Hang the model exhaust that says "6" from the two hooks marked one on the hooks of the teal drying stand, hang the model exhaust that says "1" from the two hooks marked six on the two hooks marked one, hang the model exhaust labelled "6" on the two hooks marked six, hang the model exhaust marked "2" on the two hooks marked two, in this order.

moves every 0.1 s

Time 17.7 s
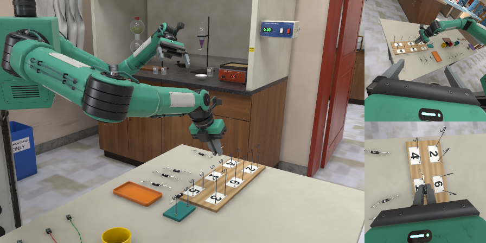C517 R534617529539589524582479447009e462547440 L496551611519549415410474465110e418580688

R493515504
R497510501
R498505501
R499502501
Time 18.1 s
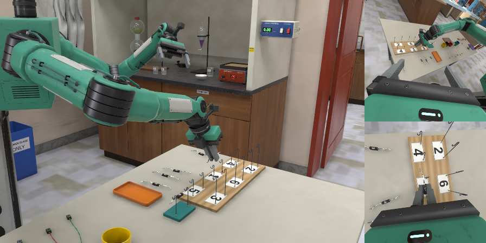C517 R533622530538589524582479447009e462549441 L496551611519549415410474465110e418580688

hold
hold
R499499500
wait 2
R500501500
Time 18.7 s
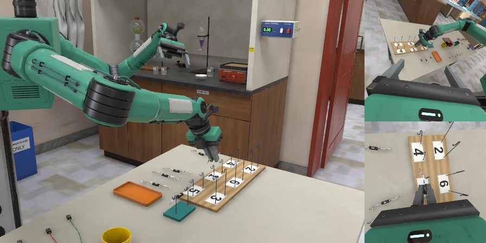C517 R533622530538589524582479447009e462549441 L496551611519549415410474465110e418580688

R501503499
R503507498
R504510497
R502511498
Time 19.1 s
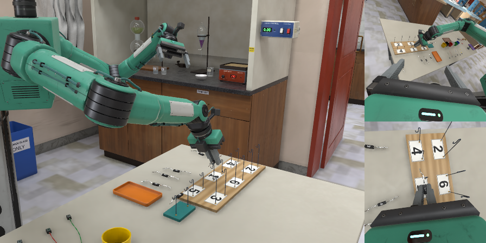C517 R534625530538589524582479447009e462551442 L496551611519549415410474465110e418580688

R500509499
R500506500
R500502500
R499500500
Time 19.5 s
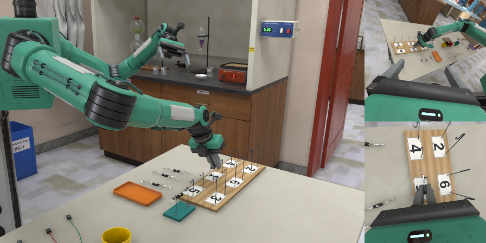C517 R535629529538589524582479447009e462552442 L496551611519549415410474465110e418580688

hold
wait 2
R499500500
R499500500499501500521
hold
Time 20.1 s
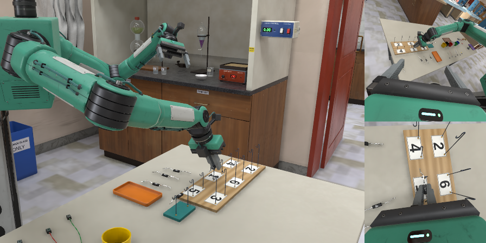C517 R535629529538589524582479447009e463552443 L496551611519549415410474465110e418580688

R499499501500500500500
hold
hold
hold
R498493500
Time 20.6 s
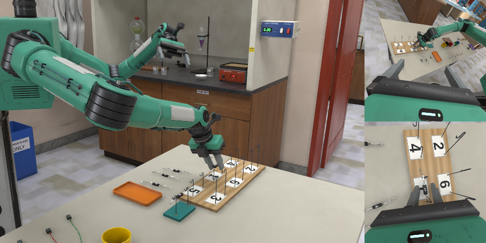C517 R535629529538589524582479446030e463552443 L496551611519549415410474465110e418580688

R497486499
R494477493
R489472483499500499500
R480476470498500499500
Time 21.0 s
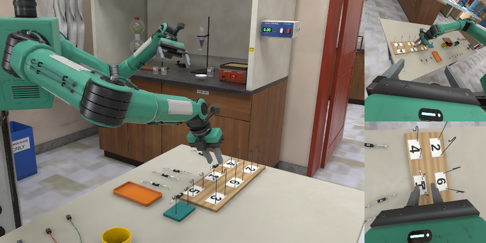C517 R533621526539589523582478446030e459549438 L496551611519549415410474465110e418580688

R473484460498500499500
R471492454498500500500
R470496453498500500500
R470499453497501500500
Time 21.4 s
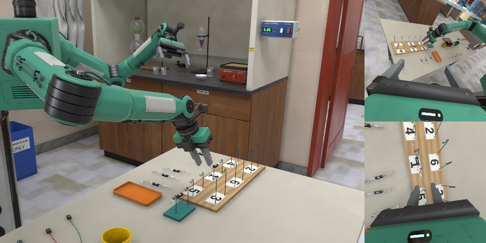C517 R523617510540589521581476447030e444544424 L496551610519549415410474465110e418580688

R469500452497501499500
R469499454497500499500
R470499455
R474501460498500500500
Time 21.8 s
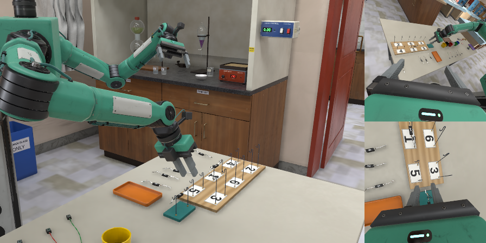C517 R510617487541590517581473447030e426538414 L496551610519549415410474465110e418580688

R478502467
R484503478
R490504485
R495504493
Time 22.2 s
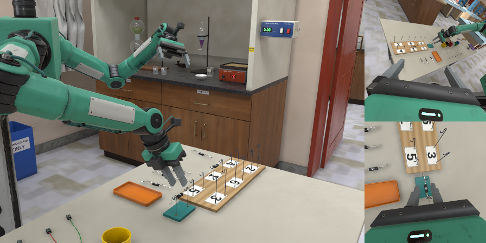C517 R503619477541590516581472448030e416534410 L496551610519549415410474465110e418580688

R497503498
R498502501
hold
hold
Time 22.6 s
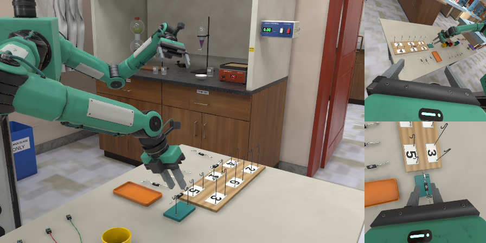C517 R503620476541590516581472448030e415534410 L496551610519549415410474465110e418580688

hold
R500501500
R501504500
R501508499
R502510499499501499500
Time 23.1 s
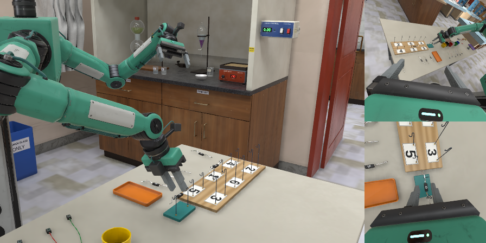C517 R503622475541590516581472448030e416534410 L496551611519549415410474465110e418580688

R502510499
R501509499
R501508499
R501506499
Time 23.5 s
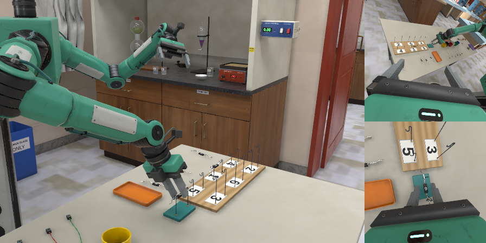C517 R504627475542590515580471447030e419536411 L496551611519549415410474465110e418580688

R500503500
R499501500
R499500500
hold
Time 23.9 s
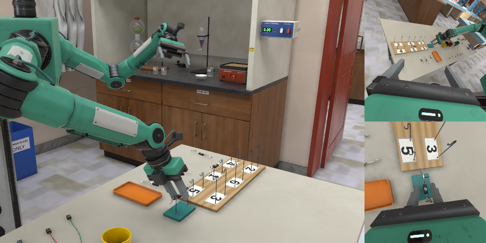C517 R505628474542590515580471447030e419536411 L496551610519549415410474465110e418580688

hold
R499499501500500500477
hold
hold
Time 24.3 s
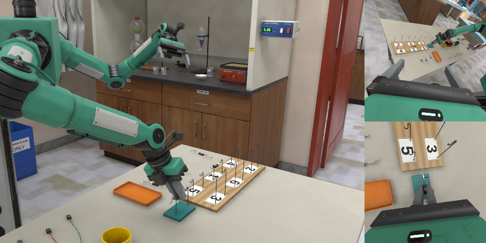C517 R505628474542590515580472447010e419536411 L496551611519549415410474465110e418580688

hold
hold
R499498500500500500497
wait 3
R498494501
R498488502
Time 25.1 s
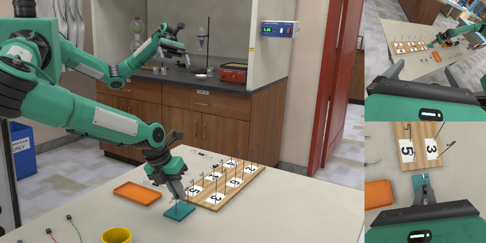C517 R505628474542590515580472447009e419536411 L496551610519549415410474465110e418580688

R500478504
R503471507
R512468515
R522469525
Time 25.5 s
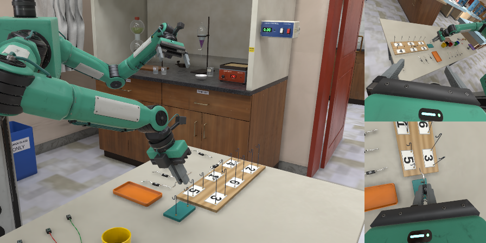C517 R507617477542590515580471447009e418535411 L496551610519549415410474465110e418580688

R531478533e538508513
R535487536
R538493538
R537498539 L498499501
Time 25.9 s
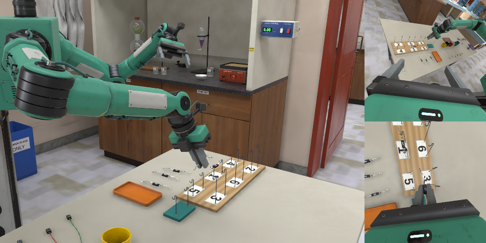C517 R521611492541590515580472447009e435539418 L496551610519549415410474465110e418580688

R538498539
R538498538
R537499537e542507534
R534499535500499499500
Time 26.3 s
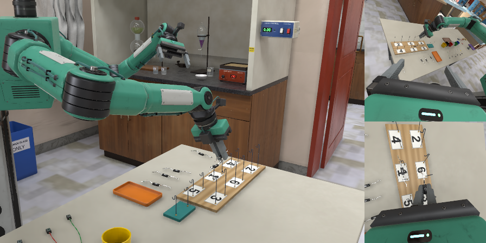C517 R539611510541590515580472447009e453543431 L496551611519549415410474465110e418580688

R529500530
R523502524
R516503517
R509503511
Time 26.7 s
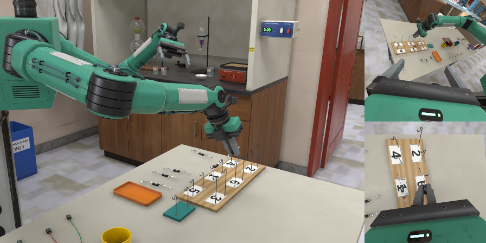C517 R549612519541590515581472448009e463545442 L496551611519549415410474465110e418580688

R504503505
R500502502
R499501500
hold
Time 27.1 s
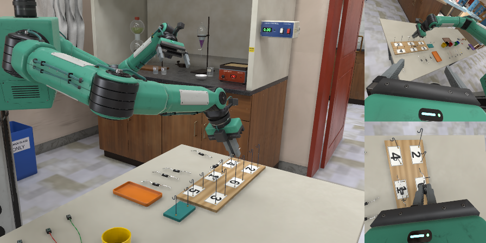C517 R549614520542590515580471448009e464546443 L496551611519549415410474465110e418580688

hold
R499499500
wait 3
R500501499
R502504498
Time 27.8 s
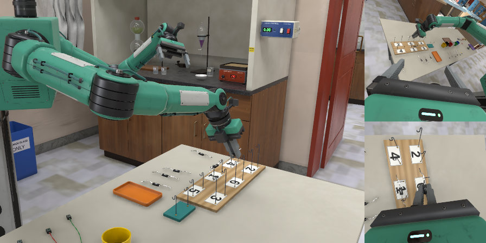C517 R550614519542590515580471448009e464546443 L496551611519549415410474465110e418580688

R503507496500501500500
R504510496
R503511497
R501509499
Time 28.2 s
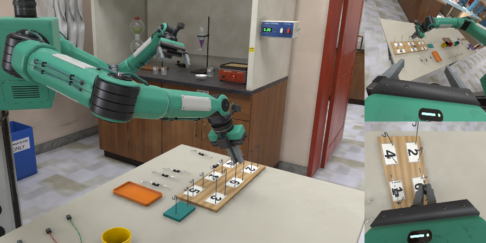C517 R552618518542590515580472447009e465548444 L496551611519549415410474465110e418580688

R499506500
R499503500500500500500
hold
hold
hold
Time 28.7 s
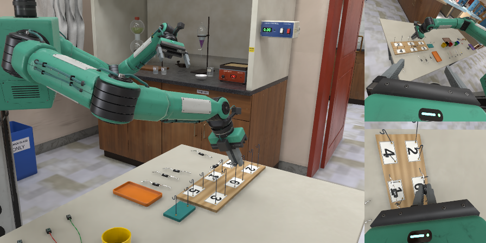C517 R552621518542590515580472447009e465549444 L496551611519549415410474465110e418580688

R499499501500500500521
hold
hold
hold
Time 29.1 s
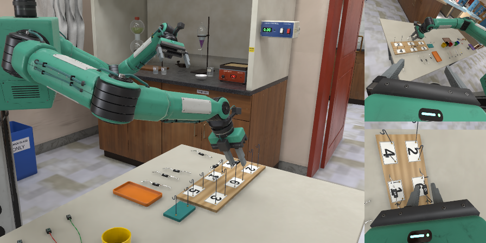C517 R552621518541590515580472447030e465549445 L496551611519549415410474465110e418580688

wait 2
R499493500
R497487501
R491483503500503500500
R483484505501507501500
